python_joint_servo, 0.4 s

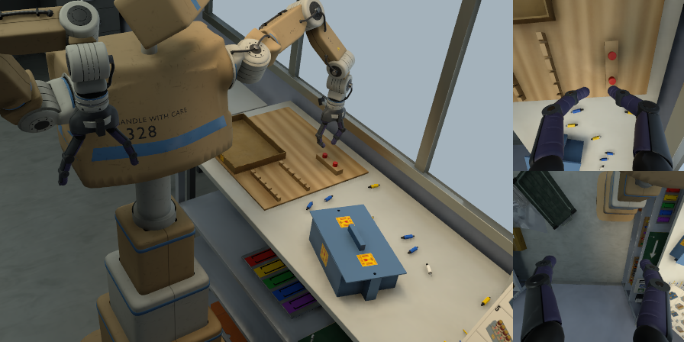R joints 154 31 -105 117 -84 57 82, 265 -221 511, 0 0 -100, 0 100 0, 126, tips 0 -74 146, 0 74 147. L joints 64 121 -122 89 -35 14 -30, -38 670 126, 0 0 -100, 3 100 0, 27, tips 0 23 146, 0 -21 146. Torso joints 645. Base. Camera 1201 -495 1222, -66 46 -59, 53 84 7
right.servo_j([2.682, 0.533, -1.833, 2.034, -1.468, 0.989, 1.424])
right.gripper.move(0.126)
right.move_thumb(0.000, -0.074, 0.146)
right.move_index(0.000, 0.074, 0.147)
left.servo_j([1.109, 2.106, -2.123, 1.561, -0.614, 0.242, -0.521])
left.gripper.move(0.027)
left.move_thumb(0.000, 0.023, 0.146)
left.move_index(0.000, -0.021, 0.146)
torso.move(0.645)
base.move(0.000, 0.000, 0.000)

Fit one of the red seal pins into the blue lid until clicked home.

right.servo_j([2.682, 0.534, -1.833, 2.035, -1.469, 0.989, 1.423])
left.servo_j([1.338, 2.001, -2.518, 1.245, -0.439, 0.393, -0.560])
left.gripper.move(0.028)
left.move_thumb(0.000, 0.022, 0.146)
left.move_index(0.000, -0.022, 0.146)
